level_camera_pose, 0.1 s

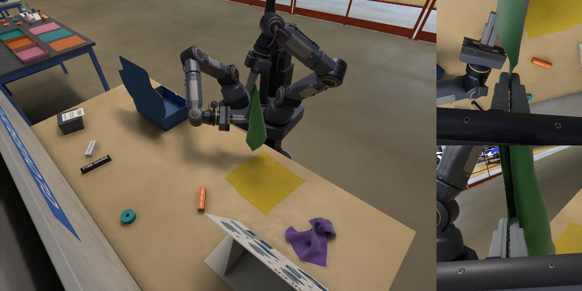R 81 684 849, 99 10 -3, -4 11 -99, 2. L 86 505 821, -32 94 -14, 27 -5 -96, 2. Base. Camera 1675, -4 70 71, 100 6 0
R520671462599510497496511401002 L521626455468594486527495404002 B500500500

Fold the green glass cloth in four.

R519671463599513494493510401005 L521627455469594486532496405000
